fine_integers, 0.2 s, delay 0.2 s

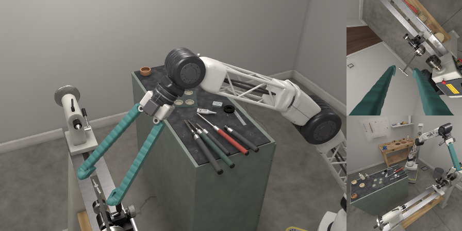R 935 692 497, 43 51 -75, -90 20 -39, 88. Camera 487 1253 1262, 29 -74 -60, -93 -36 -1
93461,69204,49693,-16322,17816,1141,8797

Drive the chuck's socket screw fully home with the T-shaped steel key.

93557,69341,49630,-21266,11527,-1824,8797
